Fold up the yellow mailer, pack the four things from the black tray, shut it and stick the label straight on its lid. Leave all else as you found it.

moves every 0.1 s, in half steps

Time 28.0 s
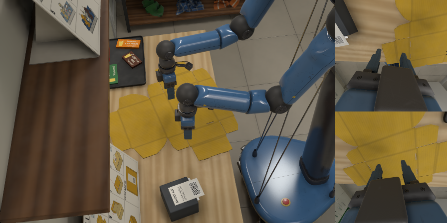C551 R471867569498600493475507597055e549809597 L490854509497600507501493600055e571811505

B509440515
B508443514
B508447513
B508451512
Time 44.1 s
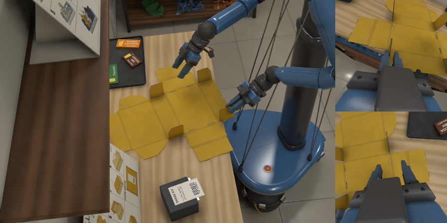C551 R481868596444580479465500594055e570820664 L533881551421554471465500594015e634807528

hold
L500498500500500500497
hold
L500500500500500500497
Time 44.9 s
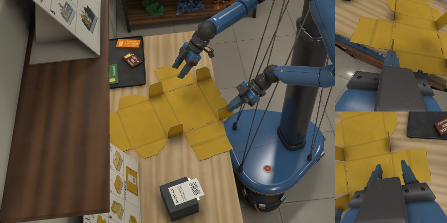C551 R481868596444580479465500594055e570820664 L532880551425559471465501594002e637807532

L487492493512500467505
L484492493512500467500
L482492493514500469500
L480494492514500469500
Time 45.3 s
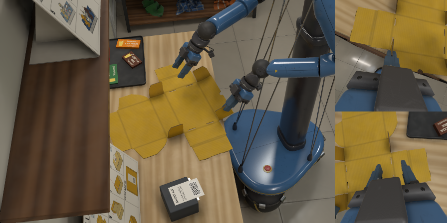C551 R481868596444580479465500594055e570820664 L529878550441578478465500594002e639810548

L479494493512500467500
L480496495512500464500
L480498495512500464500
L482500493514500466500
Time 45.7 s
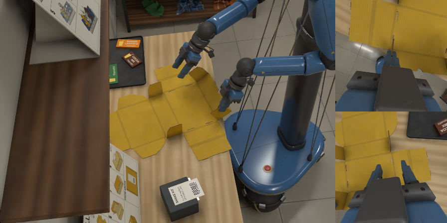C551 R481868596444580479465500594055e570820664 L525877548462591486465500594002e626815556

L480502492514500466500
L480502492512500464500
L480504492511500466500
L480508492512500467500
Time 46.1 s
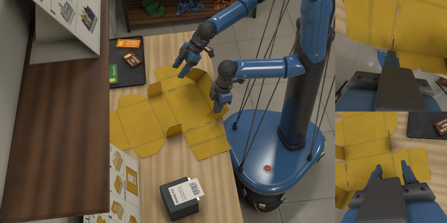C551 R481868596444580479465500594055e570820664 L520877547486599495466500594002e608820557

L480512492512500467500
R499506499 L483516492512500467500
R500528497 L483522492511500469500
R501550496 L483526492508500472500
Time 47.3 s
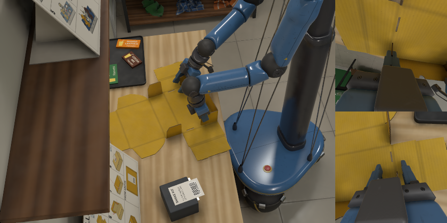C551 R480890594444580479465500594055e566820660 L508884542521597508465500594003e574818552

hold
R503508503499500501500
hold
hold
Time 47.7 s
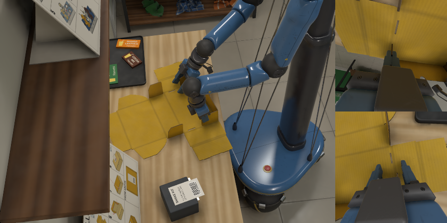C551 R479890593444580479465500594055e566821660 L508884542520598508465499594003e575818552

R503506503
hold
hold
R489510497499500501489 L510510501499500501523
R479514493 L503502500
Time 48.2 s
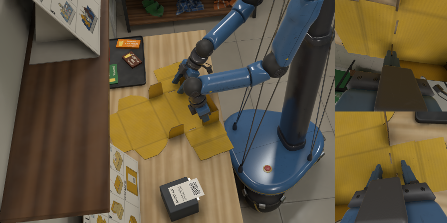C551 R478890593445581479465500594055e565821659 L509884542519598508465499594003e575818552

R479512493 L467498485
L427496468497500503500
L408492463497500503500
L405492463499500504500
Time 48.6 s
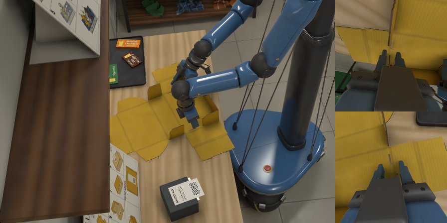C551 R477890592445581479465500594044e564821658 L497883537518598507465500594026e563814549

L408492463499500504500
L412492464497500503500
L416492466497500503500
L420494467499500504500
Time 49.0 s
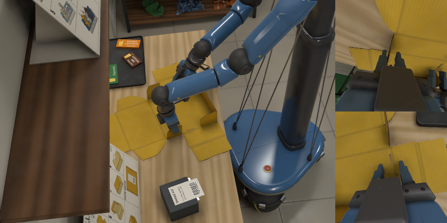C551 R476891592445581479465500594044e563821658 L475881528516599506465500594026e542802543

L446496478
L480498492
hold
L500500500
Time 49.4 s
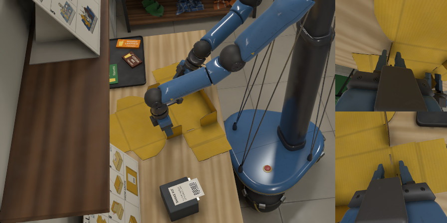C551 R476891592445581479465500594044e564821658 L470881526515599506465500594026e534795541

L497500500500500500495
L497502500
hold
hold
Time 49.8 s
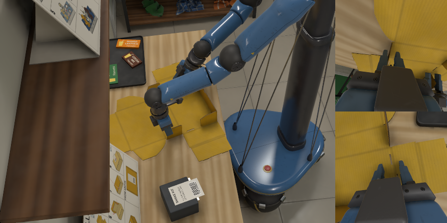C551 R476891592445581479465500594044e564821658 L470881526515599506465500594021e534794541

L500502500500500500495
hold
L499500499500500500495
hold
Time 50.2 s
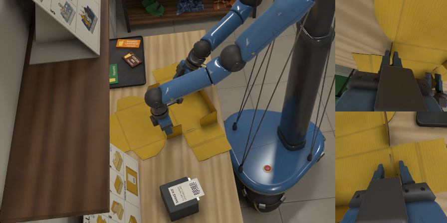C551 R476891592445581479465500594044e564821658 L470881526514599506465500594012e534795541

L497502500500500500497
hold
L499502501500500500497
hold
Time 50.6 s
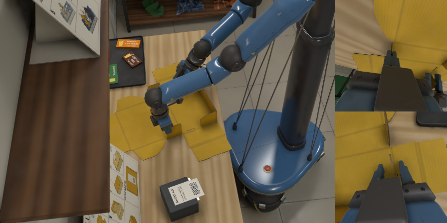C551 R476891592445581479465500594044e564821658 L470881526514599506465500594002e534795541

hold
L501498501496500507500
L506494503492500517497
L511490503492502523500
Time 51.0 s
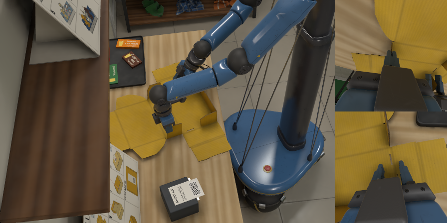C551 R476891592445581479465500594044e564821658 L471880527506600502464500593002e541801543

L514490505490502527500
L516490507488502530505
L516490507486502531500
L518492507486502531500
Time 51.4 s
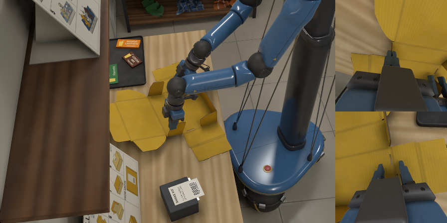C551 R476891592445581479465500594044e564821658 L475877528483598493464500593002e560813548

L518494507486502531500
L518496507486502531500
L519498510486502531500
L520500508488500530500
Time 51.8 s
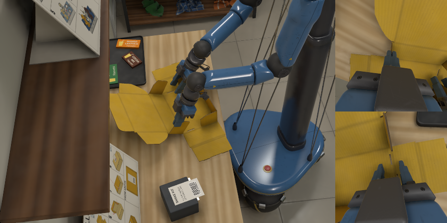C551 R476891592445581479465500594044e563820658 L479875530459590483464501593002e579819553

L520504508488502530500
L521510510488502530500
L524516510486500528500
L524524510489500523500
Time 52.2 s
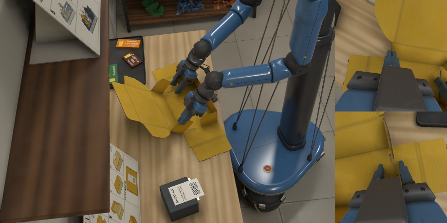C551 R476891592445581479465500594044e563820657 L483874531441577475463502593002e596820556

L528532511494502511500
L531542511
L533546512
L530546512503502491505
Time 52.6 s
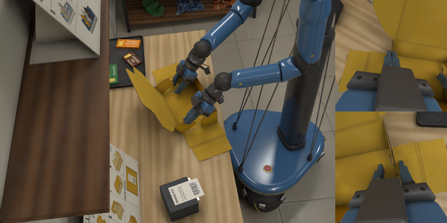C551 R476891592445581479464500593044e563820657 L489876534434570473463501593003e605820557

L530548512
L528550511
L524550510
L517546508
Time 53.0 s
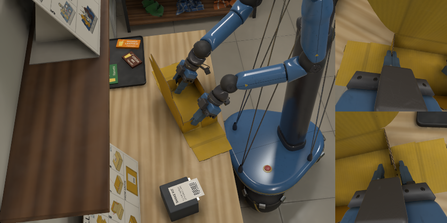C551 R476890592445581479464500593044e563821657 L496883536435571474463500593003e610820557

R499512504 L507534504
L499520499498502493500
L499518499
hold
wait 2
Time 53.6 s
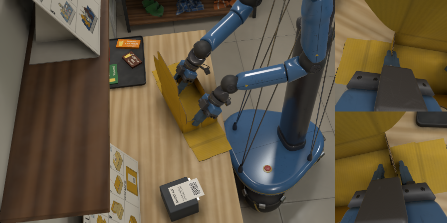C551 R476891592445581479465500594044e563820657 L496884536436572474464501593002e610819557

R489512503500498503460
R477512503500496503460
R479512502497496503460
R487512502497496503460
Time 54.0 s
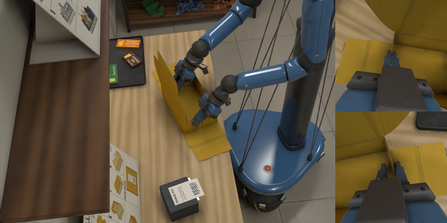C551 R474890592445580478463500593020e562820656 L496884536436572474464501593002e610820557

R490512502499498501500
hold
hold
hold
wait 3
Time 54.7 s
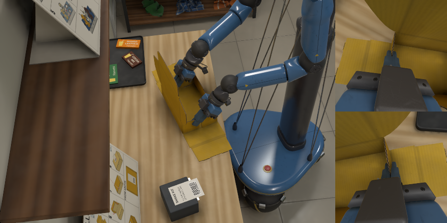C551 R474890592445580478463500593006e562820657 L496884536436572474464501593002e610820557

L496502499500500500500
hold
hold
hold
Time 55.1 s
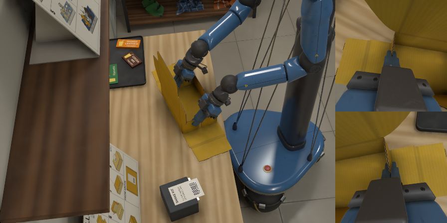C551 R474890592445580478463500593006e562821657 L496884536436572474464501593002e610820557

hold
L496502499500500500540
L496504499500500500540
L496502499499500499540
L496502499499500499540
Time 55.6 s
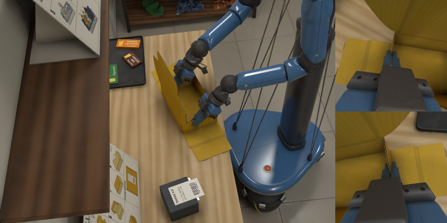C551 R474890592445580478463500593006e562820657 L496884536436572474464502593012e610820557

L497504500500500500540
L497504500
hold
hold
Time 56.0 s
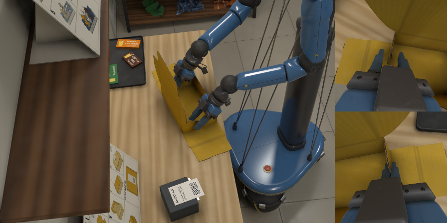C551 R474890592445580478463500593006e562820657 L496884536436572474464501593042e610820557

L497500500503500497500
L501496499515502487500
L504488499525502480500
L503480500529502478500
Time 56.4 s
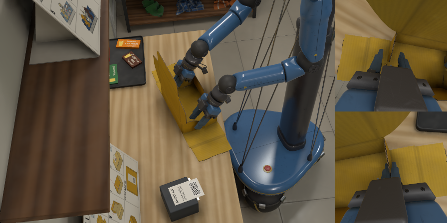C551 R473890592445580478463500593006e562820657 L497882536444581485464493593045e608820558

L501474501531504480500
L503472500532504481500
L507474496532504481500
L514482486532504484500
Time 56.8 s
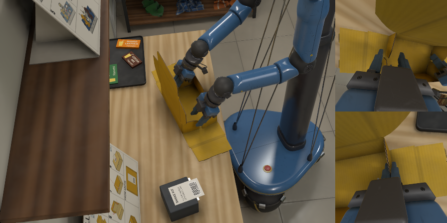C551 R473890592445580478463500593006e562820657 L499876536455589508465475590045e601820558

L518490476534506488500
L525498463537506494500
L528504454537506500500
L530508452535508501500
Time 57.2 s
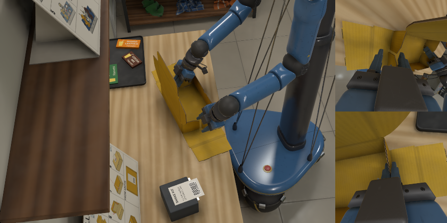C551 R473890592445580478463500593006e562820657 L505875529459586531468454583045e595821555

L532508450535508501500
L533508446535506501500
L536512437531506500500
L537520425523504500500
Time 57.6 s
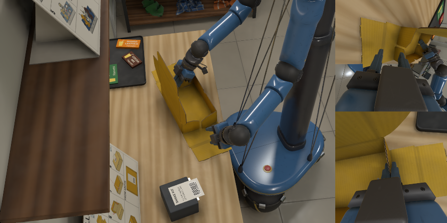C551 R473890592445580478463500593006e562820657 L513877516460573555473433570045e586819545

L537528413513502498500
R496512501493500499500 L537534408
R496512501487500496500 L533534415
R496512501479500493500 L518530450
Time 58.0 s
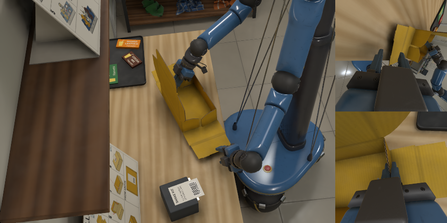C551 R473890592447580472462507592006e563820657 L522884496460569560474429565045e580815528

R496512501473500490500 L503522489
R497512503473500490500 L492512517499500499500
R497512503477500492500 L483504534
L478500543
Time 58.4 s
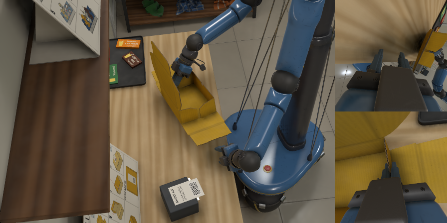C551 R473890593452577458463526589006e564821659 L520886500461570560474429566045e580815528

L478498546
R499512499509500506500 L485498533
R499512499517500508500 L490496516
R500512497520500508500 L492494509
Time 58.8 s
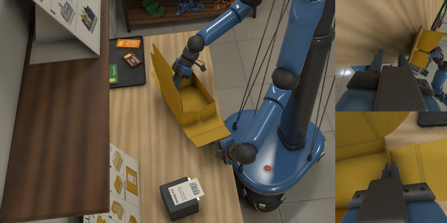C551 R473890593450579465463516591006e564821658 L518885506461570559474430566044e582817534

R499512499520500508500 L493494510
R499512499521500510500 L494494509
R499512499521502510500 L493492513
R497512500514502508500 L486476528
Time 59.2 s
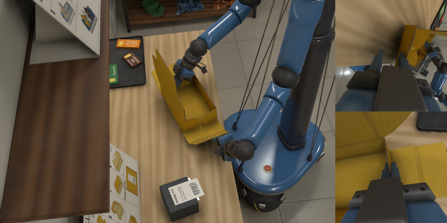C551 R473890592446580475462503592007e563820657 L516883510461570559473430566044e582817536

L479462547
L475458557
L474460558
L474464558
